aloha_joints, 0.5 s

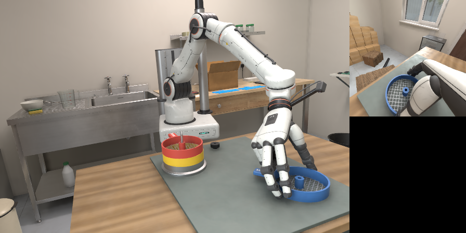R joints -30 35 92 -72 48 123, 752 260 35, 35 24 -91, 58 -81 0, 136, tips 21 -16 175, 34 149 177, 9 149 178, -14 57 94, -30 55 84. Torso joints 505. Base. Camera 1316 -67 379, -97 3 -25, 6 99 -8
[-0.522, 0.610, 1.603, -1.252, 0.840, 2.139, 1.00, 0.021, -0.016, 0.175, 0.034, 0.149, 0.177, 0.009, 0.149, 0.178, -0.014, 0.057, 0.094, -0.030, 0.055, 0.084, 0.505, 0.000, 0.000, 0.000]

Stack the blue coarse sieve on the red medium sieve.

[-0.521, 0.616, 1.600, -1.252, 0.838, 2.141, 0.93, 0.021, -0.006, 0.177, 0.034, 0.142, 0.178, 0.009, 0.144, 0.178, -0.014, 0.057, 0.093, -0.030, 0.055, 0.084, 0.505, 0.000, 0.000, 0.000]
